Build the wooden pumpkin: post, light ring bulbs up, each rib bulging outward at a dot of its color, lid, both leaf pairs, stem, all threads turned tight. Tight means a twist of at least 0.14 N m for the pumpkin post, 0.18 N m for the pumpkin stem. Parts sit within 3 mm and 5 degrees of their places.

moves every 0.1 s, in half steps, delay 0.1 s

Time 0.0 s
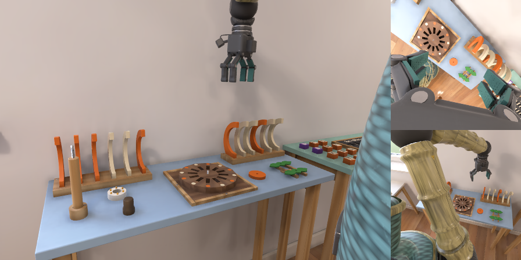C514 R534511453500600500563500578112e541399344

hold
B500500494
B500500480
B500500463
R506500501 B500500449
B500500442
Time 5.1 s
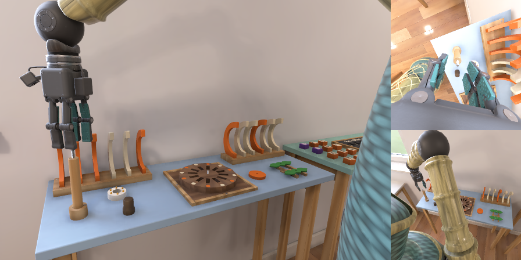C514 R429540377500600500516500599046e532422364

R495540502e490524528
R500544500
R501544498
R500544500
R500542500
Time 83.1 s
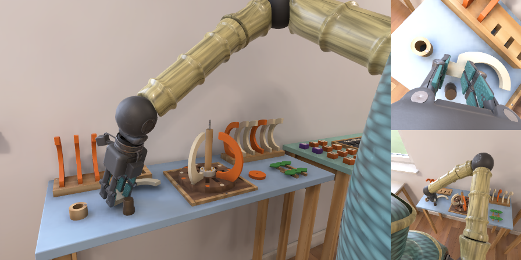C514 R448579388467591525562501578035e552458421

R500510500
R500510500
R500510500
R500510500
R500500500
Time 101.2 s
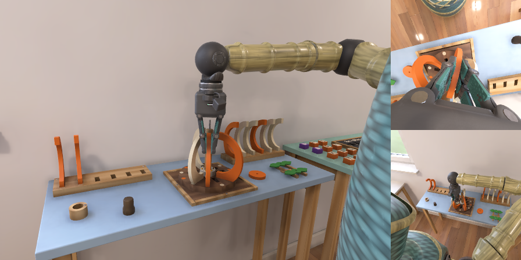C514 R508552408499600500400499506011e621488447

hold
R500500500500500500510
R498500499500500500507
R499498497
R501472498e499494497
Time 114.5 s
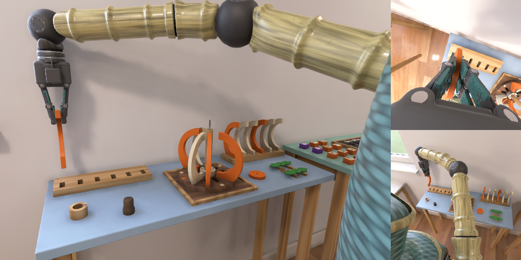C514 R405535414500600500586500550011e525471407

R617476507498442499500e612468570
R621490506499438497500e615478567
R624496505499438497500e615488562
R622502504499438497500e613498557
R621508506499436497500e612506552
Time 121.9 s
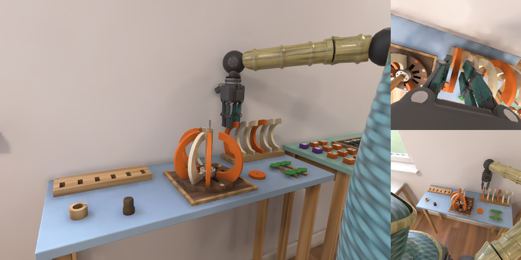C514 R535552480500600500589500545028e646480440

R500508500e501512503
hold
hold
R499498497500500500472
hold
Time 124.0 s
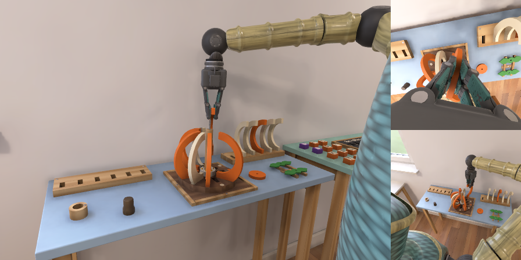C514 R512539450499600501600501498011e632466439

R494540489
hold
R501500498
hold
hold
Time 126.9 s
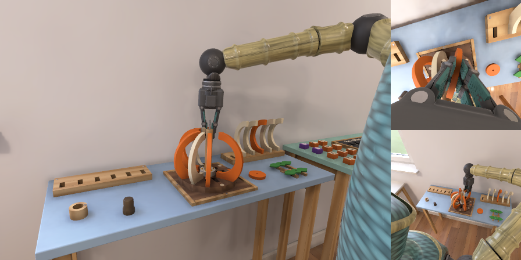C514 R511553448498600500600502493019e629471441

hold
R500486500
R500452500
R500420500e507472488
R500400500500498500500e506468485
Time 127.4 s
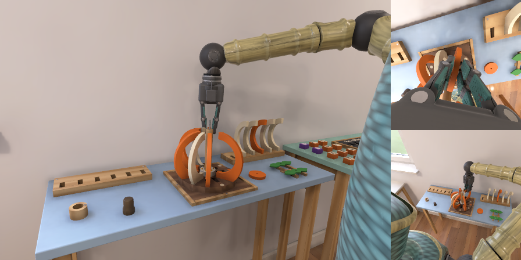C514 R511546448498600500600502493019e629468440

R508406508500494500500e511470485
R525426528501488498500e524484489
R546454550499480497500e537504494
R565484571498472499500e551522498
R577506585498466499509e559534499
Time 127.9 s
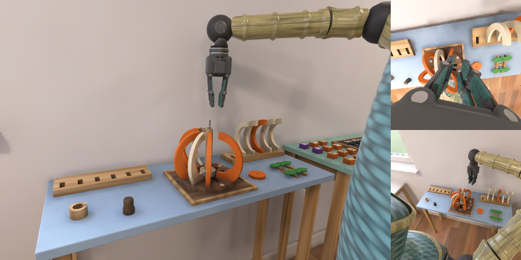C514 R518527456499600500600501505019e636464437

R580520588501464498500e556538500
R579532586501464498500e552540501
R574544582501464498500e546540500
R564550573501468498500e537538501
R546550555500478500500e526530500
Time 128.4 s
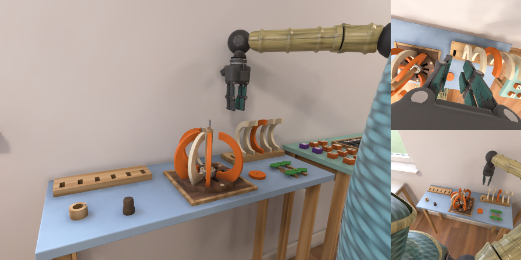C514 R540535480500600499592501538028e650474437

R528540532502488501500e517522501
R511522511503496499500
hold
hold
hold
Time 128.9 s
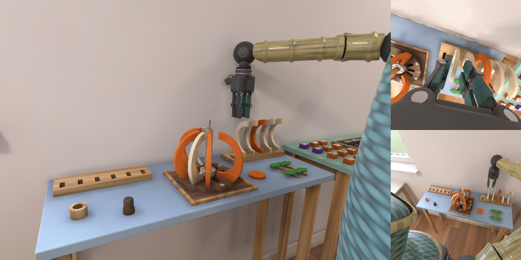C514 R545542486500600500589500545028e654479438

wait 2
R499498497
hold
R499498497
hold
R498498499
R498500499
R500516500
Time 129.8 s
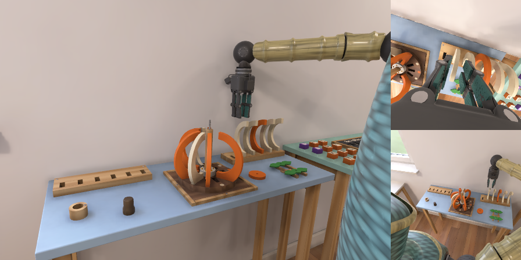C514 R545542486500600500589500545028e654479437

R500536500502502501500
R500548500
R501548498e502520505
R501536498e502522505
R500520500e501512503
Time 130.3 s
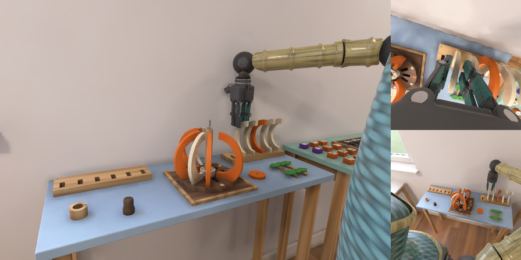C514 R545553486500600500590500544028e655482438

R500510500e500502500
hold
R499500497
R499500497500500500472
hold
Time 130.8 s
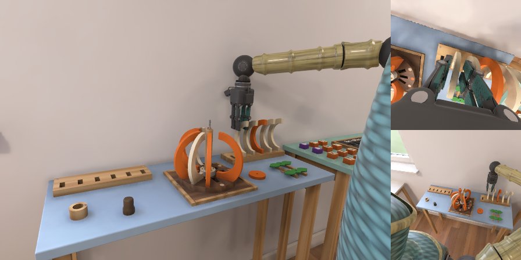C514 R545555486499600501590500544028e655483439

hold
hold
hold
hold
R500460500
R498420499
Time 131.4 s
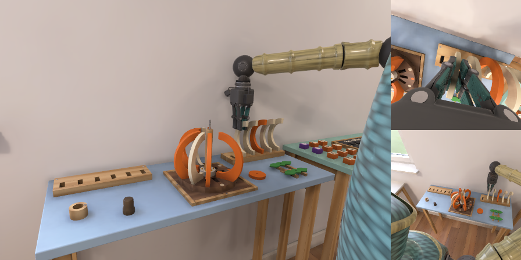C514 R546554486500600500590500544011e655483439

R492400492500498500500e494468493
R483402484500494500500e489470495
R463410465498480499500e475464498
R440418442501466498500e459460500
R424426428501458498500e449460502
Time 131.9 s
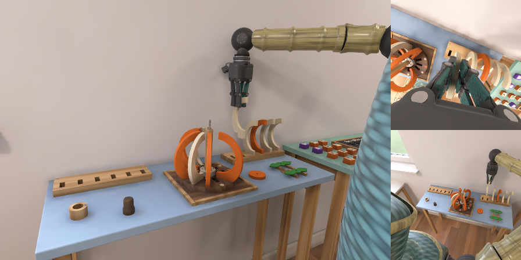C514 R540529480499600500584501554011e653475437

R419436424500456500500e444464504
R418444422498456499500e440464503
R416450421498456499500e434466502
R413454419499454502500e432470501
R412460417499454502500e428472500
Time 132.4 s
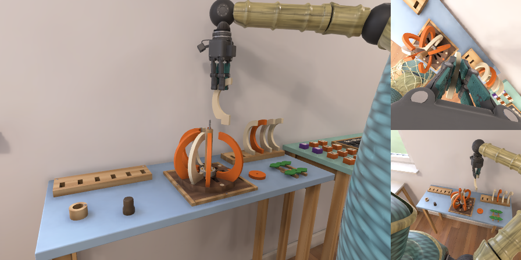C514 R517512459500600501555500584011e636464437

R413466415500456500500e422474499
R412474417500456500500e420476498
R413484415499458502500e418482498
R419498420499462502500e423490497
R443524441500474500500
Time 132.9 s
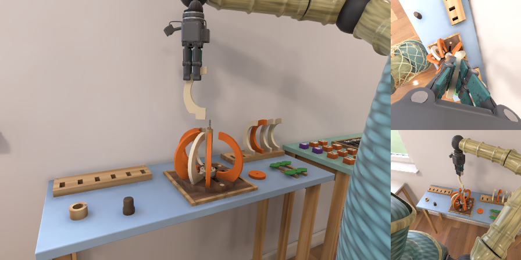C514 R493505435499600501515499599011e615457437

R468550467498488499500
R492582488e493534517
R507606499499500502500e508548523
R511622500e512552523
R509620499e507550520
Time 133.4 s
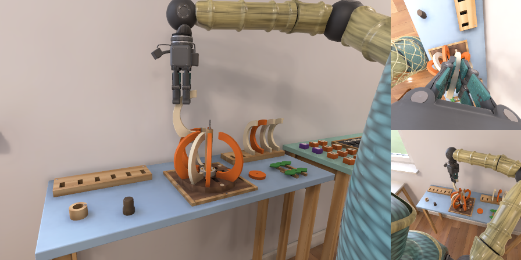C514 R488525429499600500506500600011e607463439

R507600499e504542517
R506576501e503532512
R504540500
hold
hold
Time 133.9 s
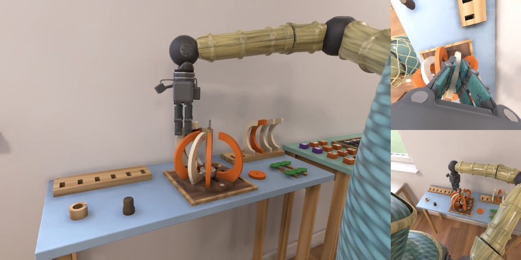C514 R489546429499600500507500600011e607473443

hold
R500500500
R498504499
R498506499
R498508499
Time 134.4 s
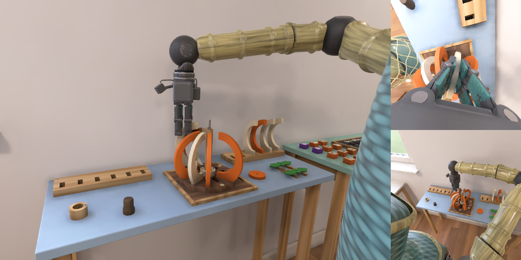C514 R489547429499600500507500600011e607473443

R500510500
R500510500
R500510500
R499510497
R499512497
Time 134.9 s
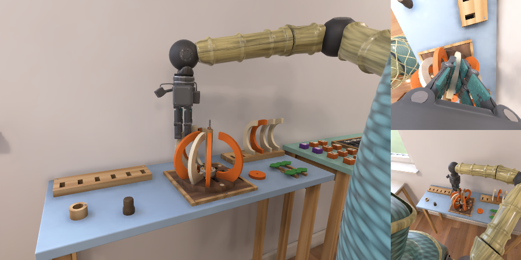C514 R489550429499600500507500600011e607473443

R500512500
R500510500
R500510500
hold
hold
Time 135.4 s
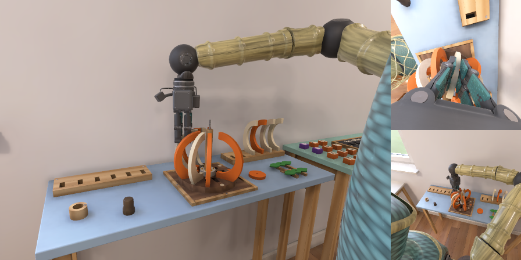C514 R489553429499600500507500600011e606474444

hold
R500500500500500500510
R498500499500500500507e501508503
hold
hold
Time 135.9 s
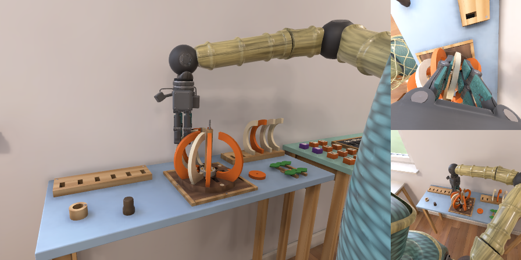C514 R489553429499600500506500600019e606475444

R501486498
R501452498
R500422500e508470491
R500406500e509466489
R509410508500504500500e516466487
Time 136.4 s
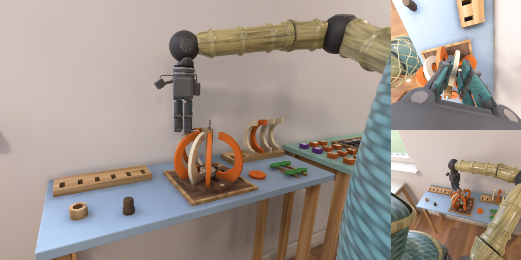C514 R489541429499600500507500600019e607471443

R529426528500510500500
R553448549500518500500
R573466568500530500500e574498495
R582480577500538500500e578508496
R587490581499540497500e580512495
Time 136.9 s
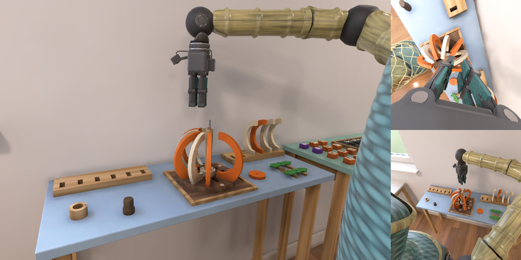C514 R502525441499600501525500597019e620465440

R589496582501542498509e577514494
R587504581501542498500e577518492
R587508581501540498500e569518491
R586514583501540498500e567522490
R585516580500542500500e563524490
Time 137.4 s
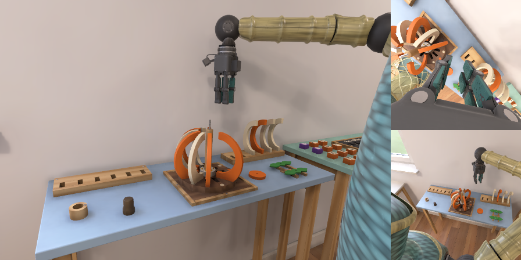C514 R527525465500600500560500580028e642470438

R586522578500542500500e559526490
R584530577501540498500e552526490
R581542576501538498500e544530493
R569548567501532498500e537530494
R549552547501522498500
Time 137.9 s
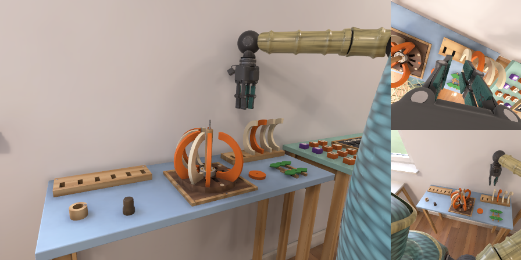C514 R550534486500600499586501552028e658478436

R525544524503510499500
R508522508
hold
hold
R498500499500500500500
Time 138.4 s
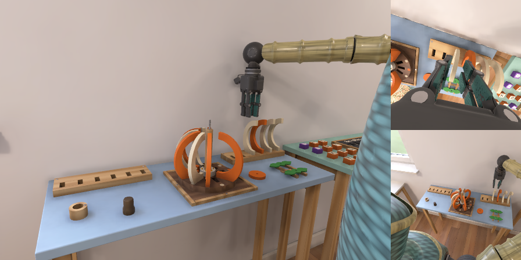C514 R556542491500600500589500545028e661481435

R499508497
R502526496
R502542496500502500500
R501548498e505522504
R501544498
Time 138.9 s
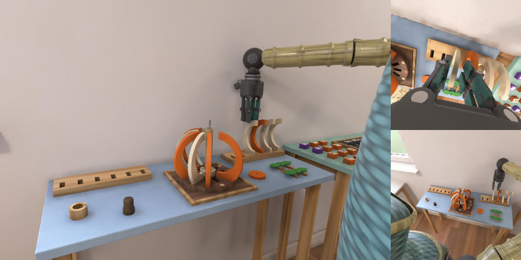C514 R556549491500600500590500545028e662483436

R501530498
R498512499
R498504499
hold
hold
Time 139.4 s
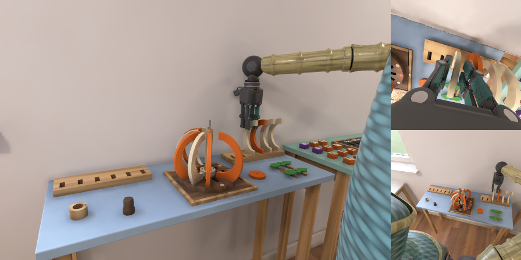C514 R556555491500600500590500545028e662486436

R499498497502500501472
R499498497
R500498500500500500500
hold
hold
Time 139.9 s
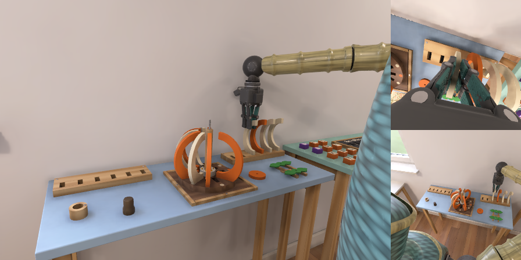C514 R556555491500600500590500545011e662486436

hold
R499464497
R499426497500498500500
R497398492500492500500e499470493
R494390484500482500500e497468492
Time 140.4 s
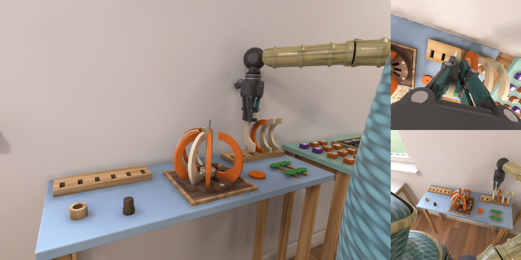C514 R556544491499600500589501546012e662483435

R484394465501454498500e494470493
R477402442499426497500e492472494
R469416426498410499500e492474494
R466426418498402499500e489474495
R463438413498398499500e487480499
